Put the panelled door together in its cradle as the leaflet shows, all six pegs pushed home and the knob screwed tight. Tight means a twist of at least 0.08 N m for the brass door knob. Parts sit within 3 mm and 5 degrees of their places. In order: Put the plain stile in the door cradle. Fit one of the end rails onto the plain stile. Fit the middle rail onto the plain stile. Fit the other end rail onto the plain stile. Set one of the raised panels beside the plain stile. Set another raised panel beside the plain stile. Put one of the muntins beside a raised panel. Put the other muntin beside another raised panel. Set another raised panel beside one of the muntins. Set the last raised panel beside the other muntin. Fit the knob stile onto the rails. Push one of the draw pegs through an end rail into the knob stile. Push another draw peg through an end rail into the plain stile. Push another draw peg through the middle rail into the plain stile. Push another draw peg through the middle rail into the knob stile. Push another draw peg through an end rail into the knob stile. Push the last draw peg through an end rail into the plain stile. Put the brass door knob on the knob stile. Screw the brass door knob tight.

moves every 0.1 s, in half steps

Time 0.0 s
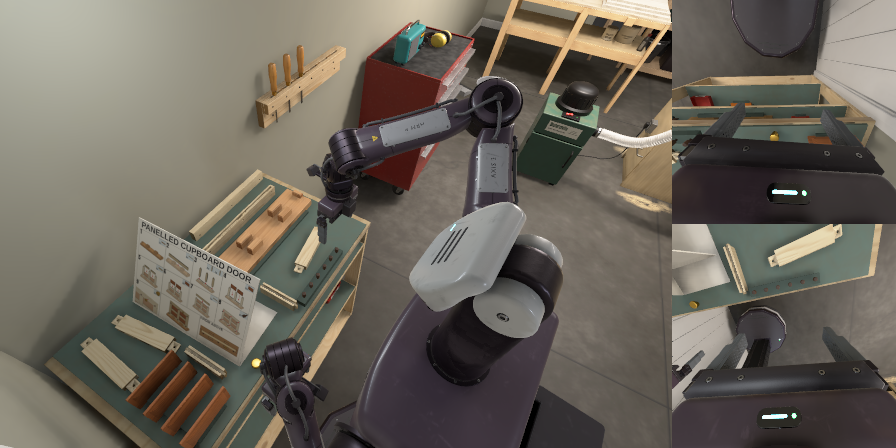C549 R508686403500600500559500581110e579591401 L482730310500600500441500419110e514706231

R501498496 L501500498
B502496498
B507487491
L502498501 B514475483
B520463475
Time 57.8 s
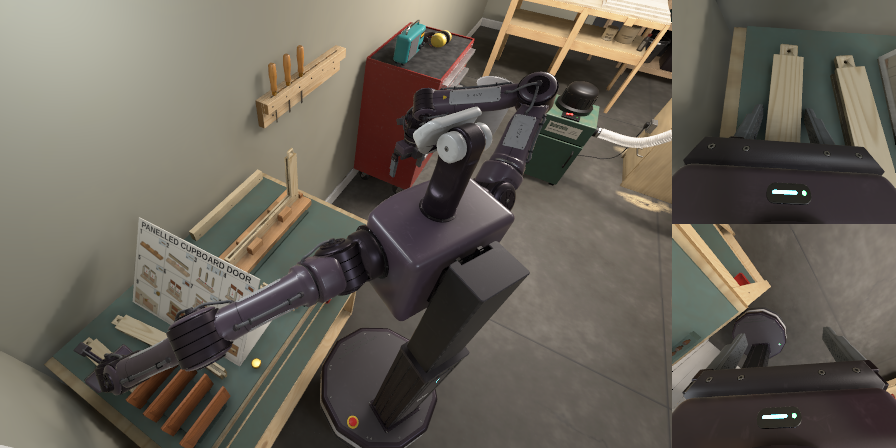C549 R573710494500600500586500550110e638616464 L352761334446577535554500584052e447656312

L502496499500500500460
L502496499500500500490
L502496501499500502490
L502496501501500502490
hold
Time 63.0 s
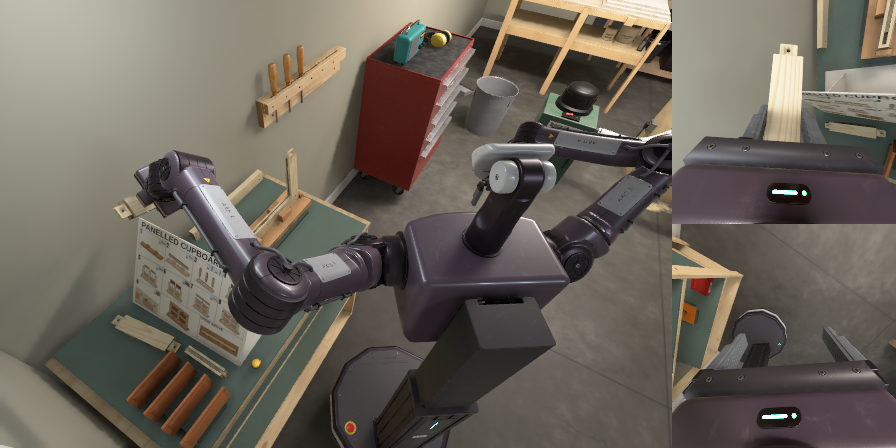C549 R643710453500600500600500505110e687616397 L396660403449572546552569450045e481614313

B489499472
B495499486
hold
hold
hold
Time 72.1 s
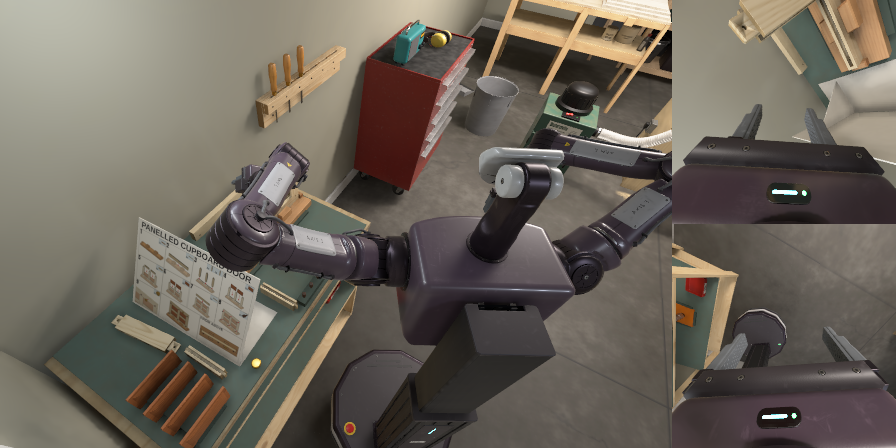C549 R650710447500600500600500500110e690616389 L433684428435567536511555417062e468612336

L449492435520474487500e503540426
L448494437523474485500e504548429
L446494436523474485500e503558433
L446496436522474487500e508556440
L446498436522474487500e512552447
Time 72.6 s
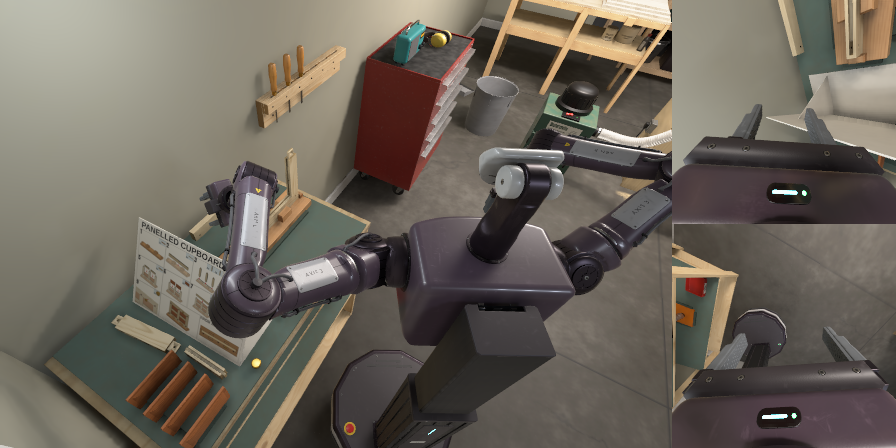C549 R649710447500600500600500500110e690616389 L418683411436569534538567436062e470626315

L448498437520474487500e512550454
L449498435520474487500e513550458
L449498435522474487500e514552462
L448498437522472487500e510554470
L448498437522472487500e511546476
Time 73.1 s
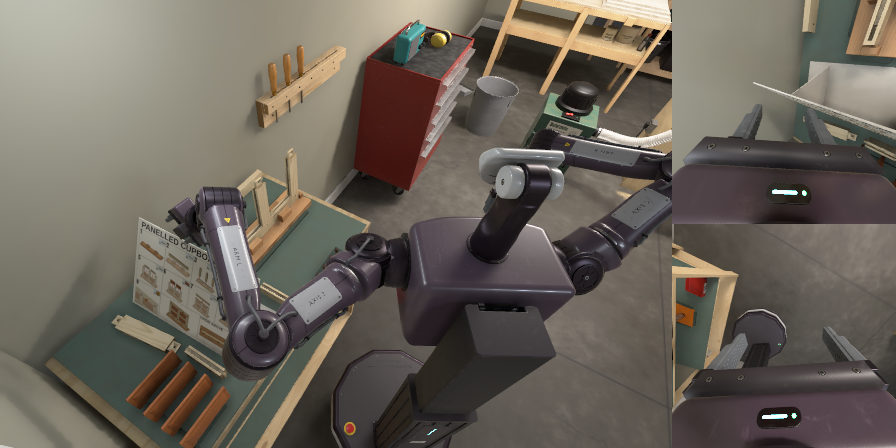C549 R650710447500600500600500500110e690616389 L403684394437570532560571464062e474641304

L448500437520474487500
L449500435520474487500e513526483
L449500435521474489500e503544490
L448502437521474489500e502540492
L448506437522472487500e501524496
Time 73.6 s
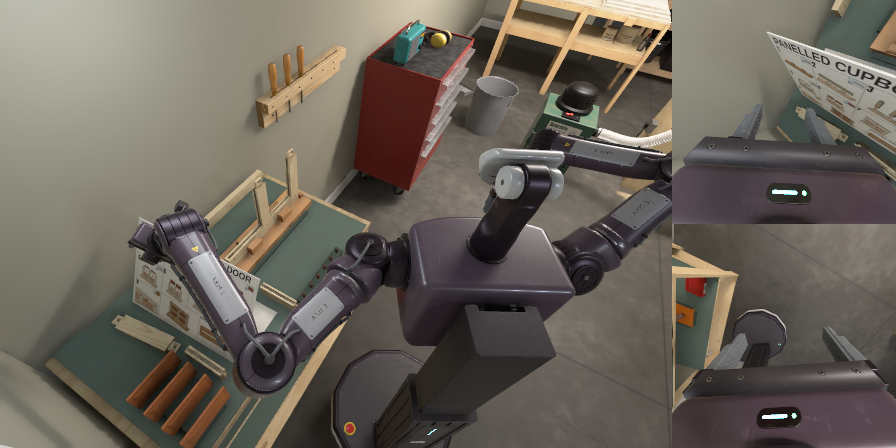C549 R649710447500600500600500500110e690616389 L388685376437572531574567495062e477651299

L450508437520472487500e501516498
L450508437520472489500e498514501
L450512437521472489500
L450516439521474489500
L452522440520474489500
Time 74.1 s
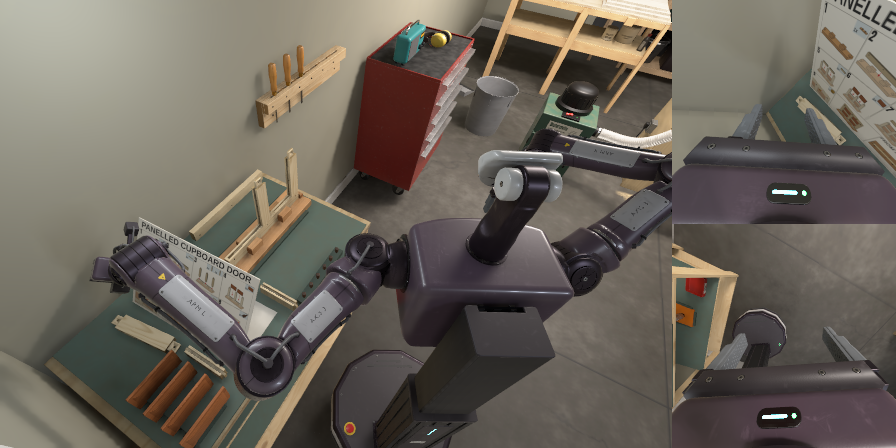C549 R649710447500600500600500500110e690616388 L374689359439573529579555528062e476655299

L455530443521472489500
L460538448521472489500
L463544453520472489500
L471554461519472491500e491536510
L479566470521472489500
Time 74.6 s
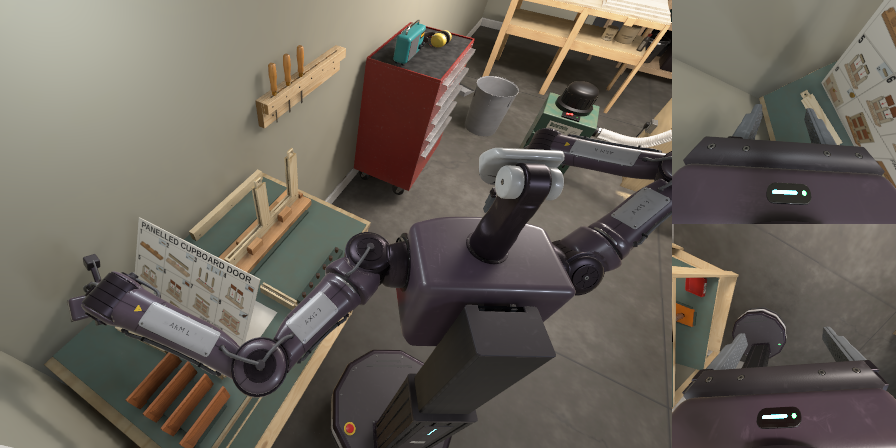C549 R649710447500600500600500500110e690615389 L363702347439574528572538558062e474662302

L487574480521472489500
L493576486520472489500
L498576491519472491500e502548507
L502578494519472491500e504554509
L503578497521472489500
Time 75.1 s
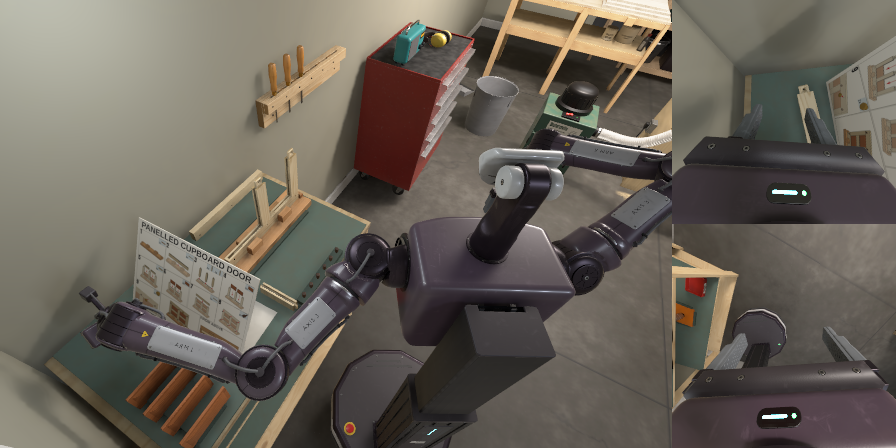C549 R649710447500600500600500500110e690616389 L361724345440576526556517581062e474674304

L502578499521472489500
L502574499517474490500
L502562499515476491500
L502540499512484495500e503530511
L503522497507492498500
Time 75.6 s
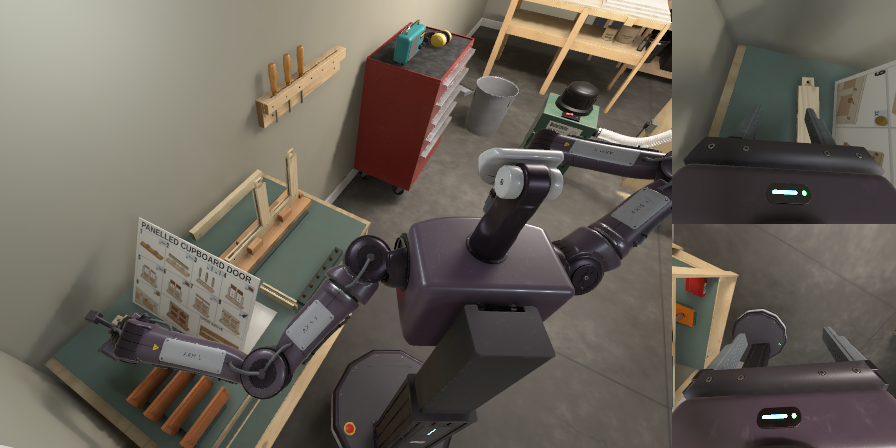C549 R649710447500600500600500500110e690616389 L361741345441577525539500592062e475684307

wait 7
L502498499
hold
hold
L510508511
L519518524
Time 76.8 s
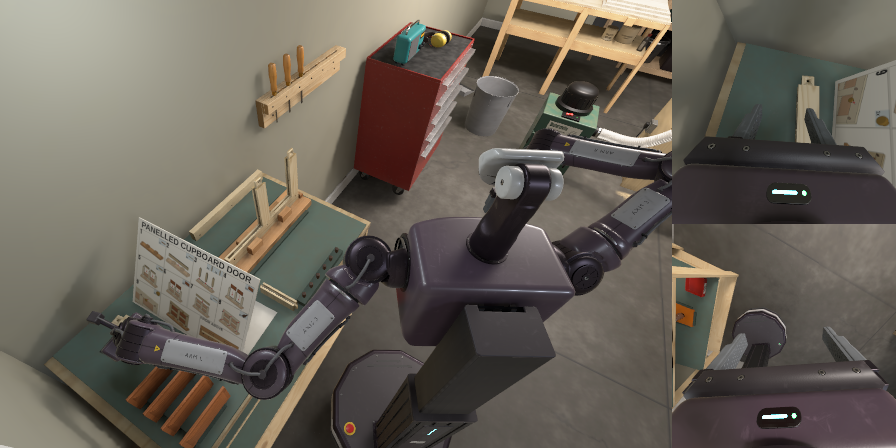C549 R649710447500600500600500500110e690616389 L362743346441577525538500592062e475686308

L524528535
L527534540500498500500
L525538538
L520536528e502502499
L510534515e495486497
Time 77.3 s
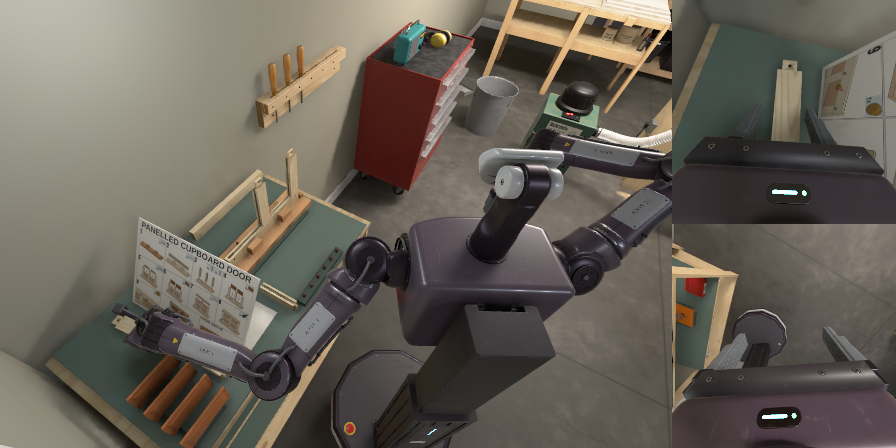C549 R649710447500600500600500500110e690616389 L368752356441577524537500593062e477690308

L505532503e492484498
L502528499e494490500
L502524499e493494502
L502514499e496492501
L502506499e496492501
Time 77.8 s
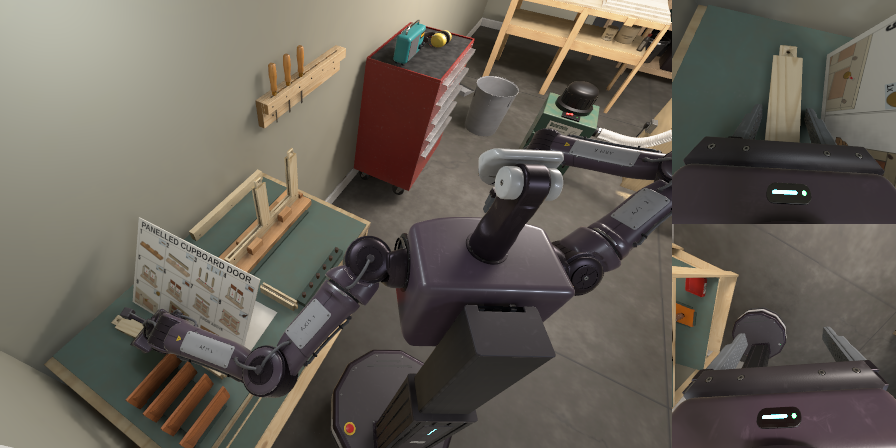C549 R649710447500600500600500500110e690616389 L369760357441577524538500593062e476687308

Le496494501
hold
hold
L501498498499500502460
L501498498499500502460
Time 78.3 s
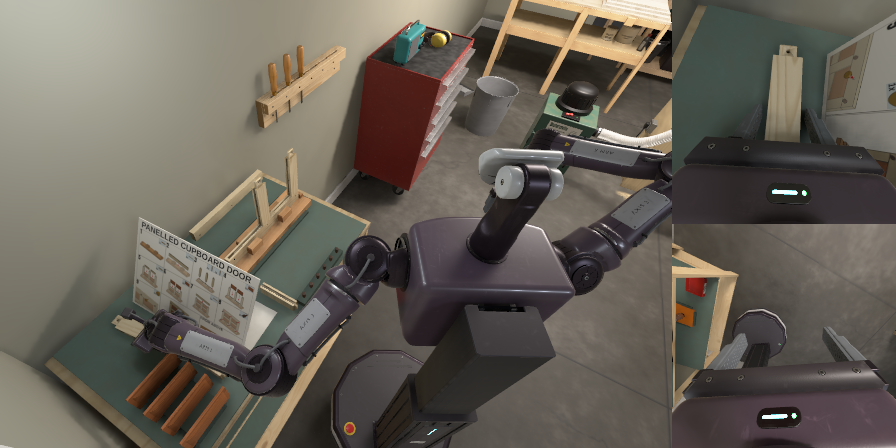C549 R649710447500600500600500500110e690616389 L368760357440576524538500593062e475686308

L502498499500500500460
L502498499
L502498499500500500460
L502498499500500500490
L502498499500500500490
L501498498500500500490
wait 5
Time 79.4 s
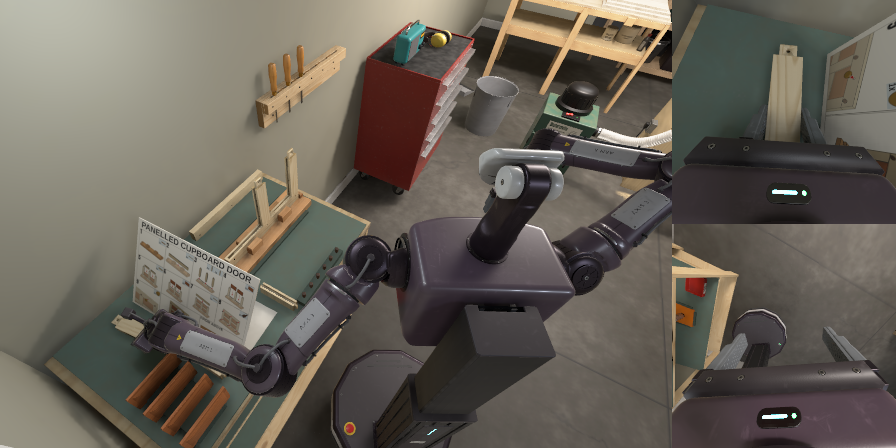C549 R649710447500600500600500500110e690616389 L368760357440577524538500593045e475686308

L503486497
L503472497e496476491
L502454499502498499500e491456487
L502436501507494498500e491448485
L502420501514488495500e498458485
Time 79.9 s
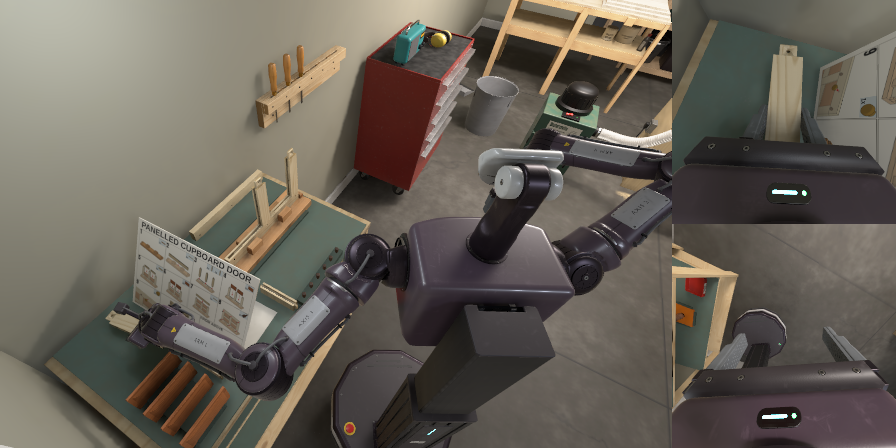C549 R649710447500600500600500500110e690616389 L369749357441577525534496594045e474678305

L502410501520482493500e504472486
L502404501525480490500e507484489
L502400501526478488500e503490495
L502400499526476488500e499490498
L502398499526478488500e495496503
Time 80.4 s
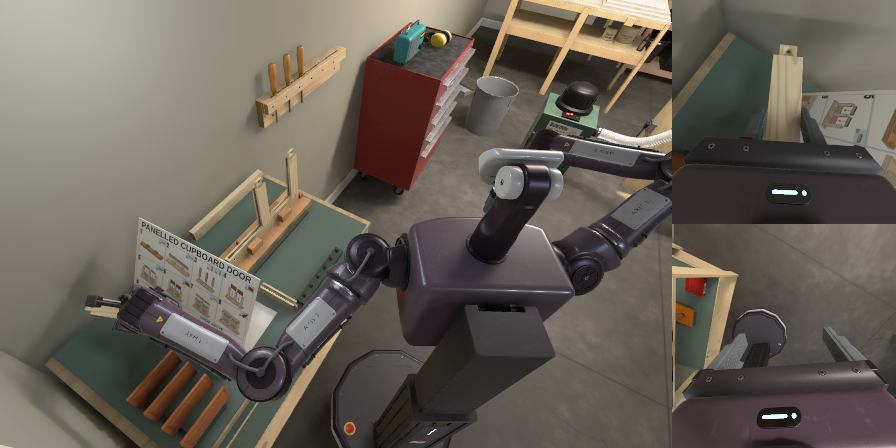C549 R649710447500600500600500500110e690616389 L369722357443576530513472595045e475673302

L502398501526478488500
L502398501526476486500
L504400501526478486500
L505400503524478486500
L510400509524478486500
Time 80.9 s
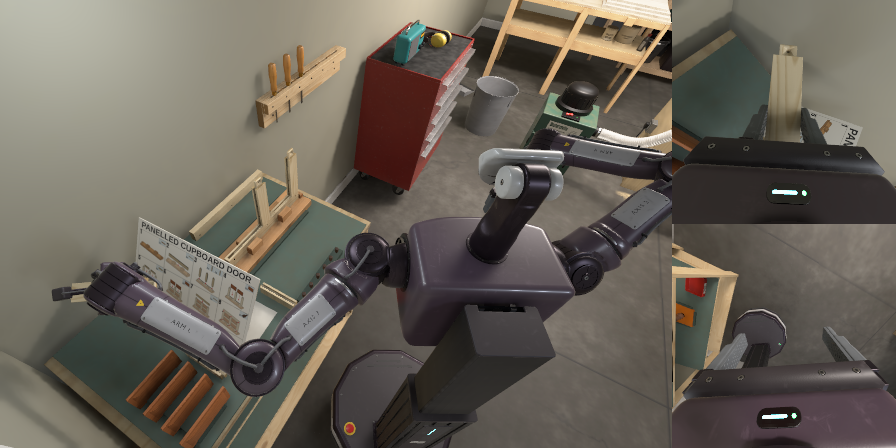C549 R649710447500600500600500500110e690616389 L370695358445575537487449585045e472667304

L513400512524478486500
L520404518524478486500e491446504
Re500500500 L526410526524476486500e503430497
L538416537525476484500e510428494
L548426546525478484500e514438493
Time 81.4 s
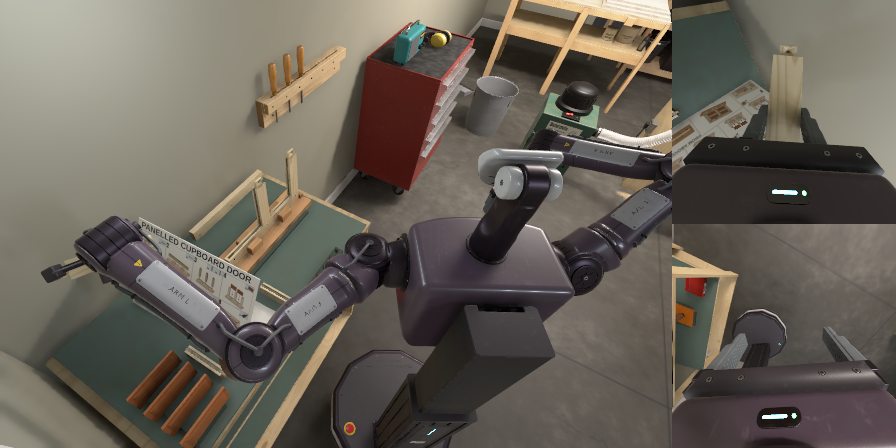C549 R649710447500600500600500500110e690616389 L377670366448574542461435566045e471651305

L556442554525480484500e517452492
L560458561523478483500e509476496
L566472565524478481500e504488499
L568482570525480482500e502496499
L568490570524478481500e498506499
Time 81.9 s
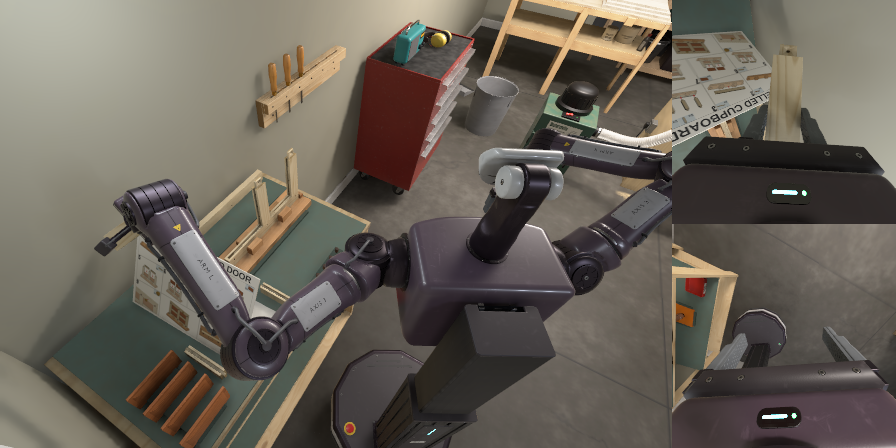C549 R649710447500600500600500500110e690616389 L394662385450572548439431540045e474644303

L570496570524478481500e490510508
L570500570524480481500e494498507
L570502570524480479500e494492509
L571508568522480479500e484506514
L571516568522480479500e478512521
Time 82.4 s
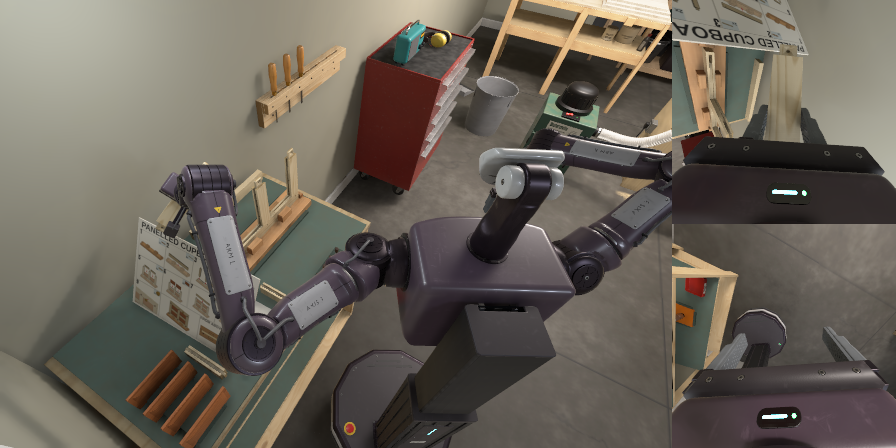C549 R650710447500600500600500500110e690616389 L413664405453571553421439512045e471645306

L567522567522478479500e488492515
L566530565522478479500e488492515
L563540560522480479500
L559550559523480477500
L554558554523480477500
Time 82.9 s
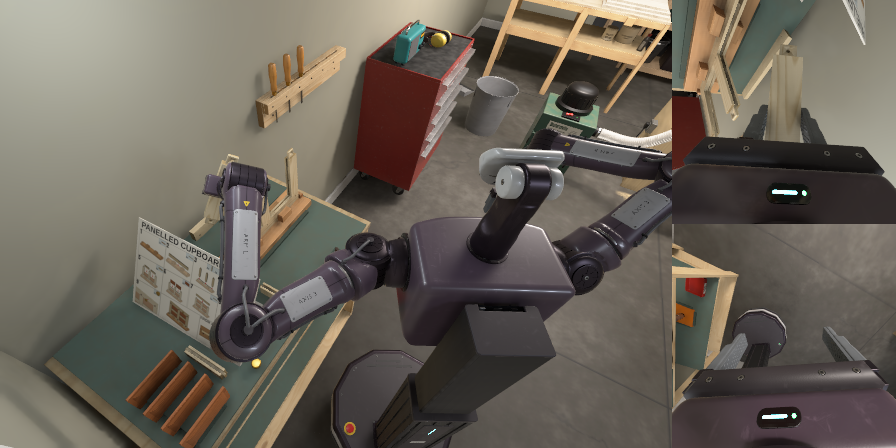C549 R650710447500600500600500500110e690616389 L430675423456568559411458483045e466647311

L551564551521480476500
L548570546521480476500
L547574541520482478500
L545576541520482478500
L542576538519482476500
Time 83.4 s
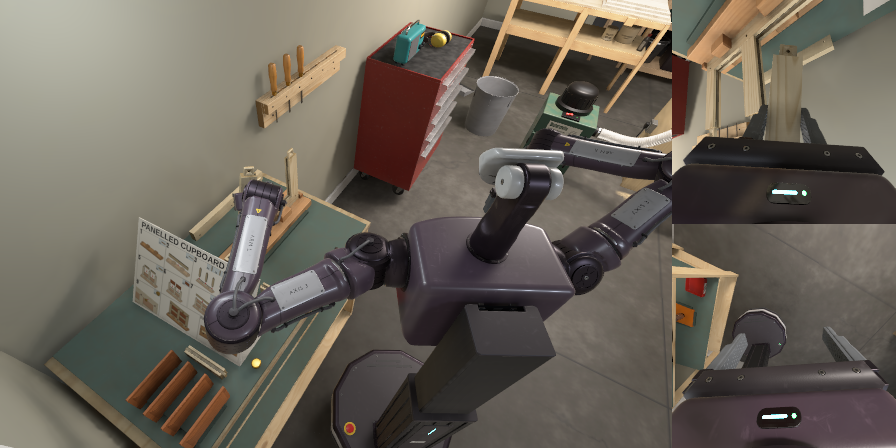C549 R650710447500600500600500500110e690616389 L442696436460566564410483460045e461650317

L538570535518482478500
L533560531515484481500
L524540521510490486500
L513522507506496493500
L506508500503498497500
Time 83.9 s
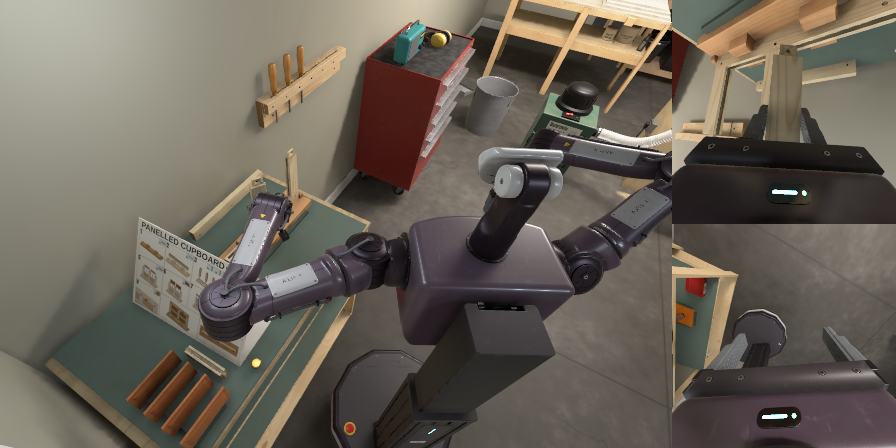C549 R649710447500600500600500500110e690616389 L449709443462564566413500450045e457651323

hold
hold
hold
B501500501
B504496508
B510490520
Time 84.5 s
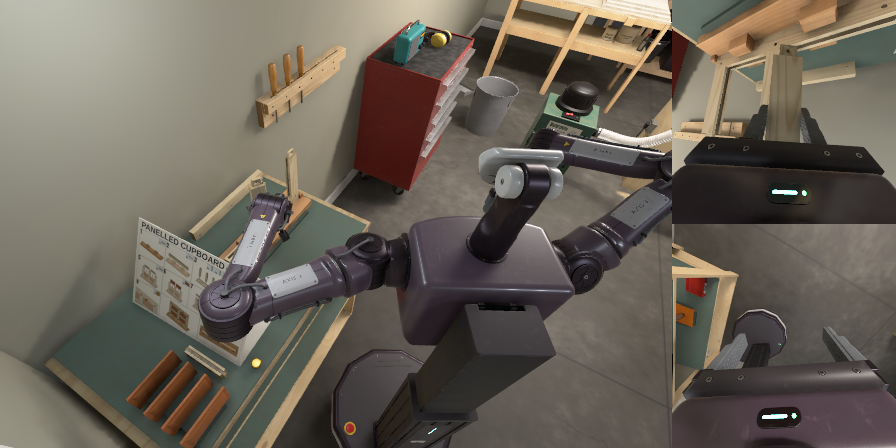C549 R649710448500600500600500501110e690616390 L448709442461565566414500449045e458651323

B518483535
B525477547
B530472558
B534469566
B537468570
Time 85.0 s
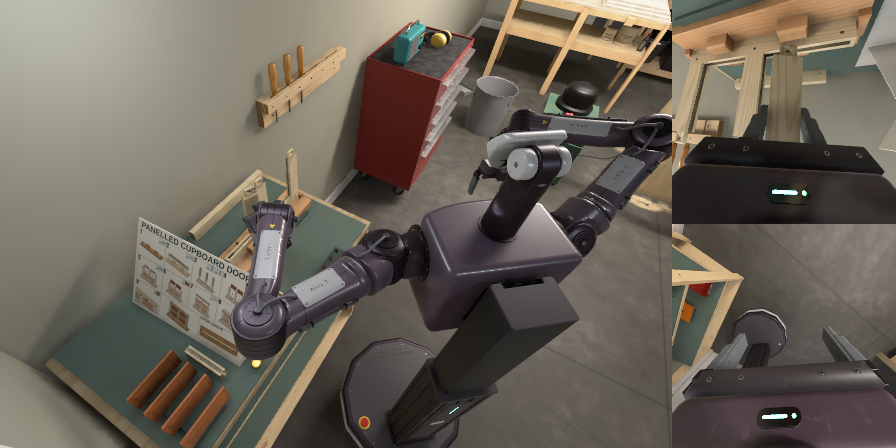C549 R640710474500600500598500520110e691616425 L444709430449565557425500434045e476651315

B538468571
B537468570
B534470565
B530474557
B524478547
